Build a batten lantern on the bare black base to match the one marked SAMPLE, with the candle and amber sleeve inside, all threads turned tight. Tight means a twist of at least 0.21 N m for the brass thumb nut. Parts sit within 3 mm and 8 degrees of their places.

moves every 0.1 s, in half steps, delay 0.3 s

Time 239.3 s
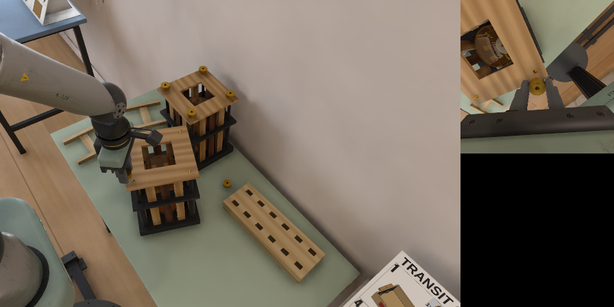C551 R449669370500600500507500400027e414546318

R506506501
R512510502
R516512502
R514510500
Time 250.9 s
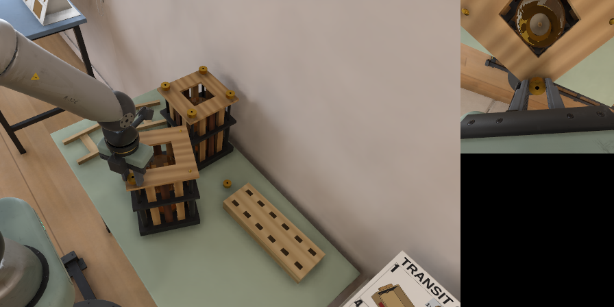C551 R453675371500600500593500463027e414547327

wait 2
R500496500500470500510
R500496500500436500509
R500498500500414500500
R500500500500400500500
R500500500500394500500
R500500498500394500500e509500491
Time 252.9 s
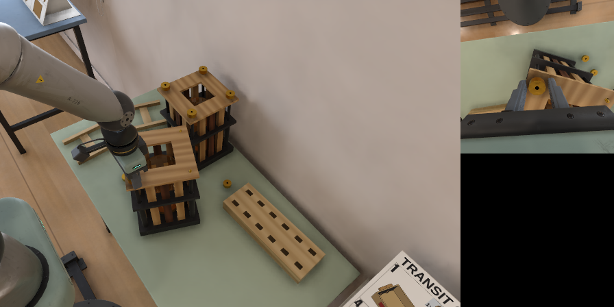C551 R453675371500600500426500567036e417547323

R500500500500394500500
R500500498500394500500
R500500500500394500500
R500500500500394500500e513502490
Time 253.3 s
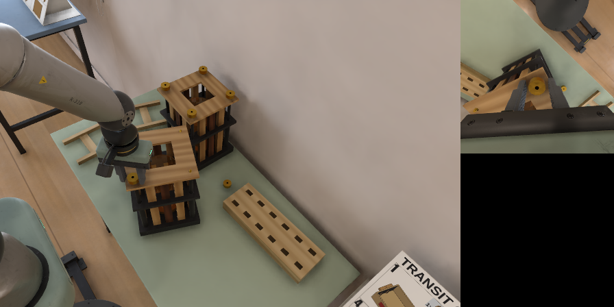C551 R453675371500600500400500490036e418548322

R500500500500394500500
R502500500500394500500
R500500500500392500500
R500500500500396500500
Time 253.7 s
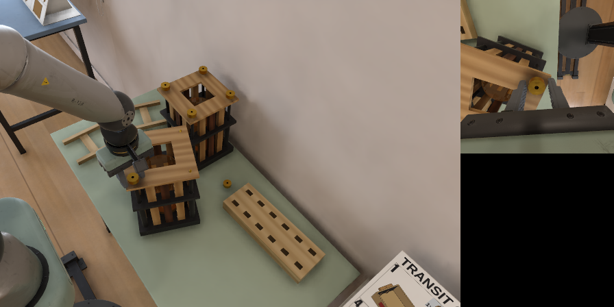C551 R453675371500600500439500421036e421548320

R500500500500408500500
R500500500500428500500
R500500500500460500500
R500500500500492500482
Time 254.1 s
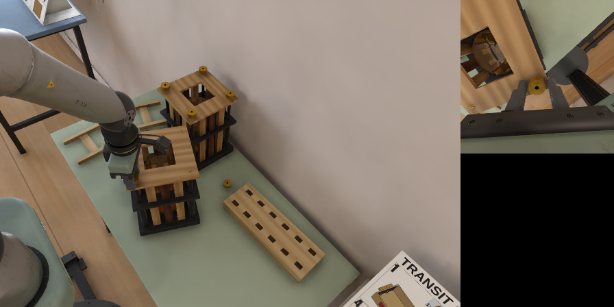C551 R453675371500600500515500401036e423548319

R500500500500528500500
R500500500500560500500
R500500498500586500500
R500500498500600500500
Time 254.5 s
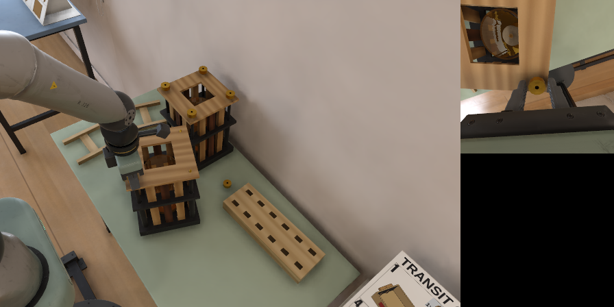C551 R453675371500600500536500407027e423548318

R500500498500606500500
R500500498500606500500
R500500498500606500500
R500500498500608500500
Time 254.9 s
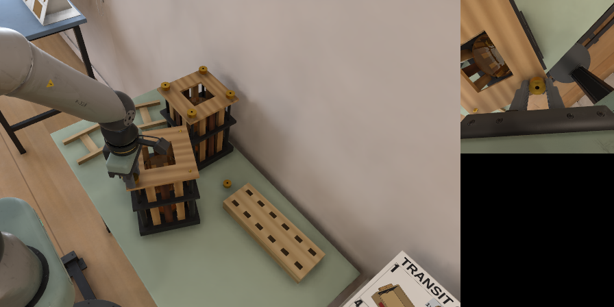C551 R453675371500600500469500405027e421548320

R500500498500608500500
R500500498500606500500
R500500498500606500500
R500500498500608500500
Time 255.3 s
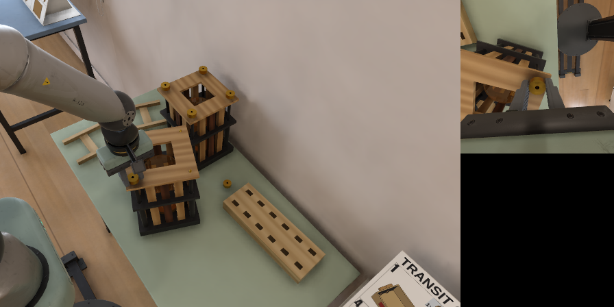C551 R453675371500600500409500458027e419548322

R500500498500606500500
R500498498500606500500
R500498498500608500500
R500498498500608500500
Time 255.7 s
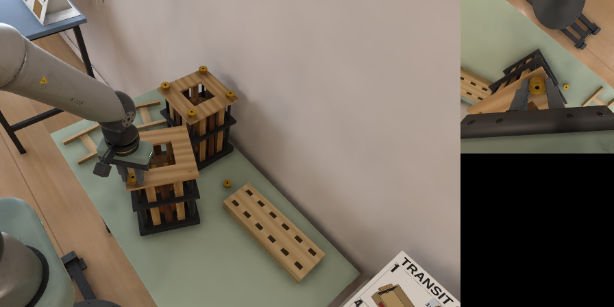C551 R453675371500600500408500538027e418548323

R500498498500606500500
R500498498500606500500
R500498498500608500500
R500498498500608500500
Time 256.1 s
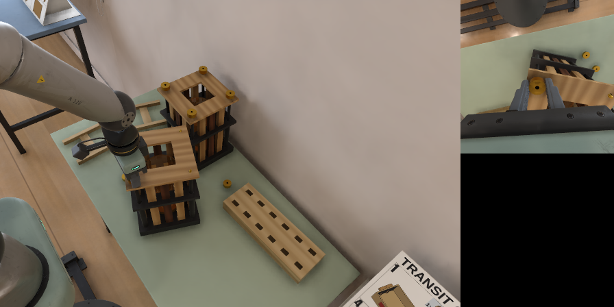C551 R453675371500600500465500594027e416548324

R500498498500606500500
R500498498500606500500
R500498498500608500500
R500498498500608500500
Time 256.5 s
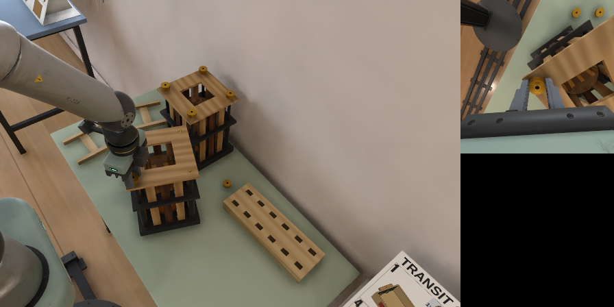C551 R453675371500600500545500589027e415547325

R500498498500606500500
R500498498500604500500
R500498498500592500500
R500498498500572500500
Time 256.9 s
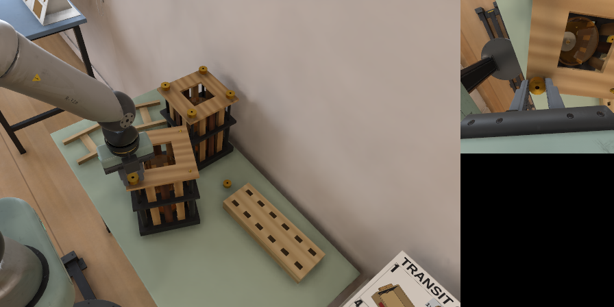C551 R453675371500600500596500527027e414547326

R500498498500542500500
hold
hold
hold
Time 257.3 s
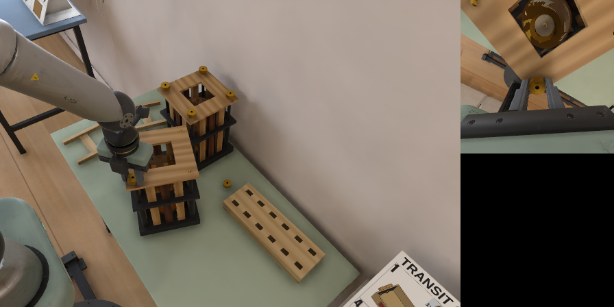C551 R453675371500600500594500466027e414547327

R500498498500470500510
R500498498500436500509
R500498500500412500500
R500500502500398500500
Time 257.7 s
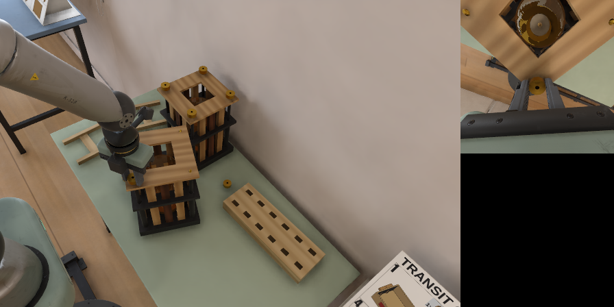C551 R453675371500600500594500466027e414547327

R500500500500394500500
R500500498500394500500
R500500500500394500500e509500493
R500500502500394500500
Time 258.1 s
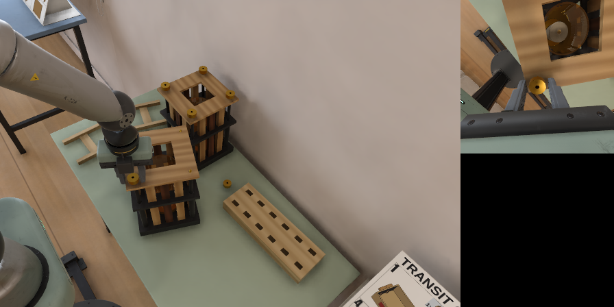C551 R453675371500600500594500534036e414547326

R500500500500392500500
R500500500500392500500
R500500500500394500500
R500500500500394500500
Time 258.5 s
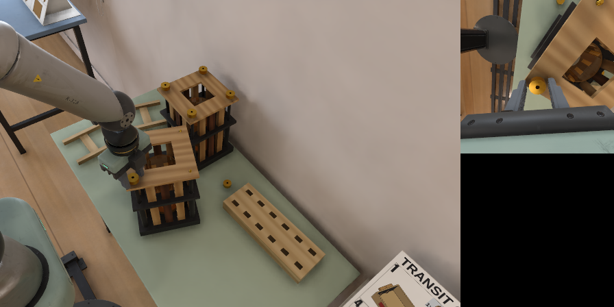C551 R453675371500600500539500592036e416547324

R500500500500394500500
R500500500500394500500
R500500500500392500500
R500500500500392500500
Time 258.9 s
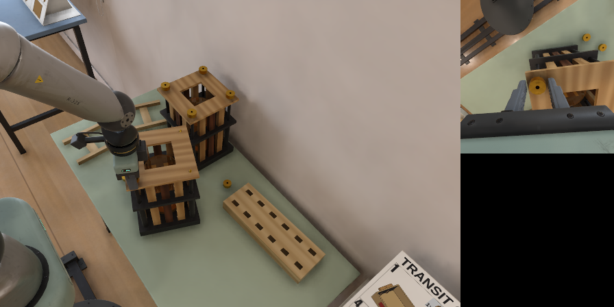C551 R453675371500600500459500591036e417547324

R500500500500394498500
R500500500500394498500
R500500500498394500500
R500500500498394500500
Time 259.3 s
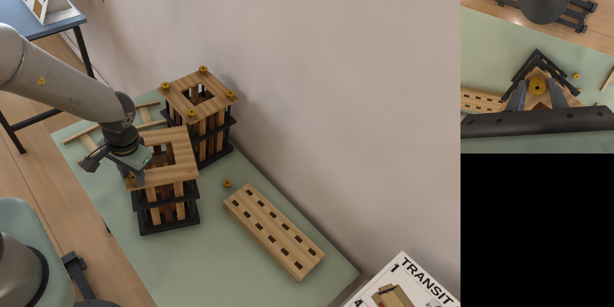C551 R453675371500600500405500531036e418547323

R500500500500392500500
R500500498500392500500e512502488
R500500500500394500500
R500500500500394500500
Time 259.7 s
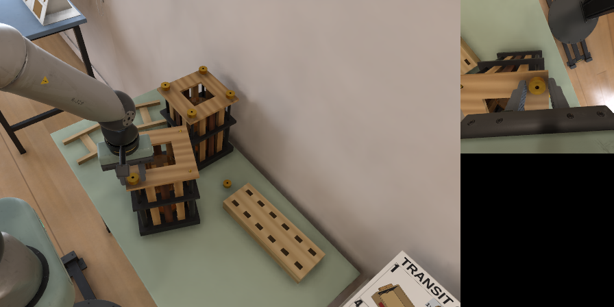C551 R453675371500600500413500451036e419548322

R500500500500394500500
R500500500500396500500
R500500500500410500500
R500500500500428500500
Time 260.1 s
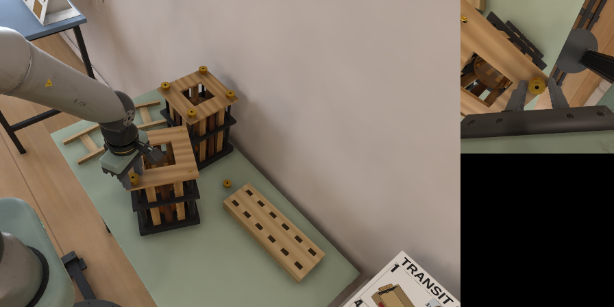C551 R453675371500600500476500403036e422548320

R500500500500458500500
R500500500500492500482
R500500500500530500500
R500500500500560500500
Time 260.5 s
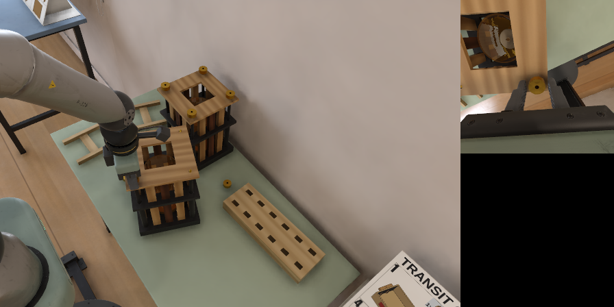C551 R453675371500600500538500407036e423548318

R500500500500584500500
R500500500500600500500
R500500498500606500500
R500500498500608500500
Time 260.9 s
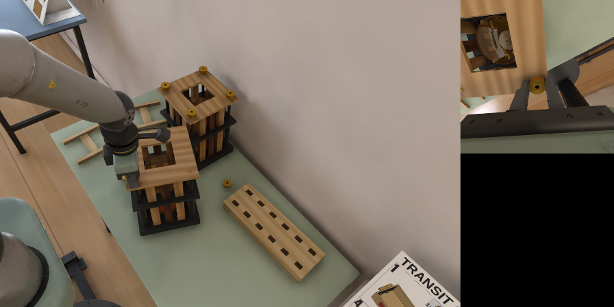C551 R453675371500600500509500400027e422548319

R500500498500608500500
R500500498500606500500
R500500498500606500500
R500500498500606500500
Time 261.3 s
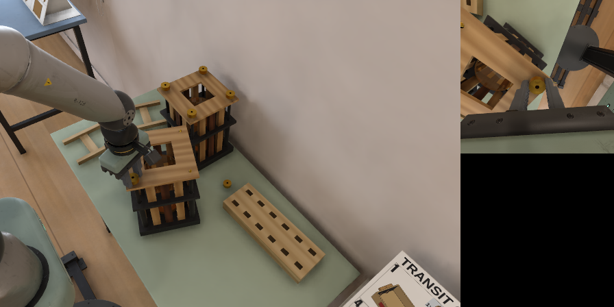C551 R453675371500600500433500425027e420548321

R500500498500606500500
R500500498500608500500
R500500498500608500500
R500500498500606498500
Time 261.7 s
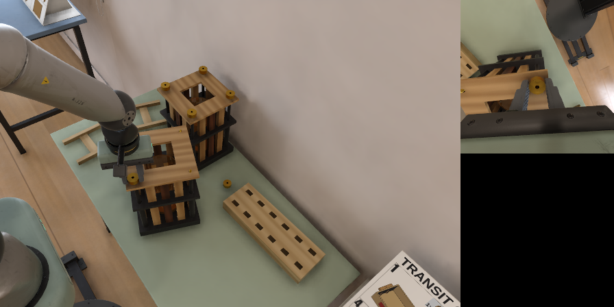C551 R453675371500600500400500497027e418548323

R500500498500606498500
R498500498500608500500
R498498498500608500500
R498498498500606500500
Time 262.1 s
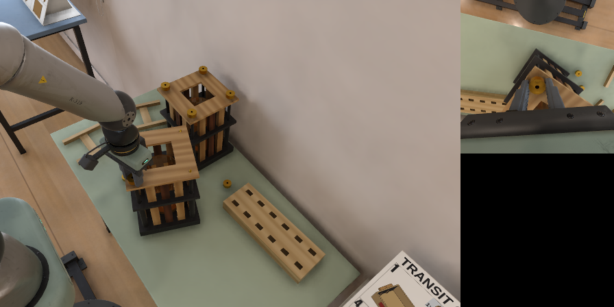C551 R453675371500600500430500572027e417548324

R498498498500606500500
R498498498500606500500
R498498498500606500500
R498498498500606500500
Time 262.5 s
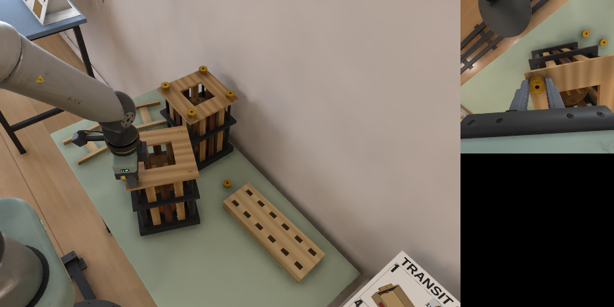C551 R453675371500600500505500600027e416548325

R498498500500608500500
R498498500500608500500
R498498500500606500500
R500498500500604500500
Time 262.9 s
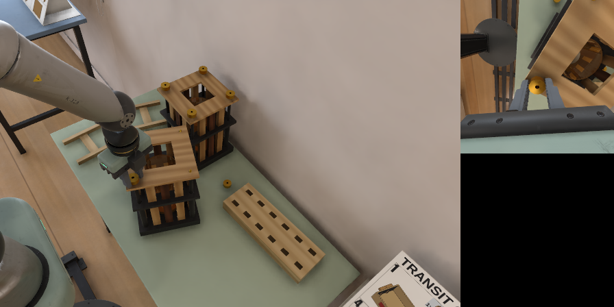C551 R453675371500600500577500564027e415547326

R500498500500592500500
R500498500500572500500
R500498500500542500500
hold
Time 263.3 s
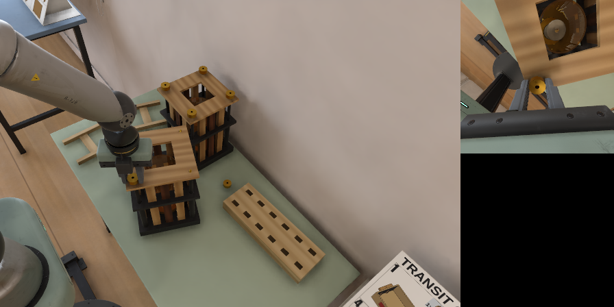C551 R453675371500600500599500489027e414547326

hold
hold
R500498500500470500510
R500498500500436500509
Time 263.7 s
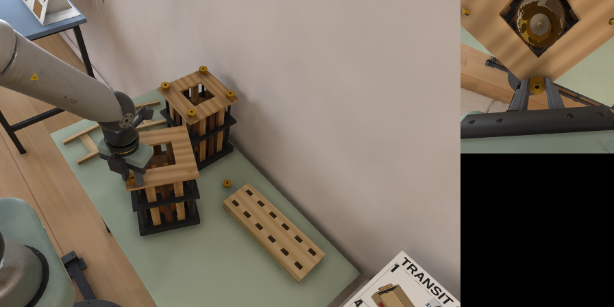C551 R453675371500600500593500463027e414547327

R500500500500414500500
R500500500500400500500
R500500500500394500500
R500500498500392500500
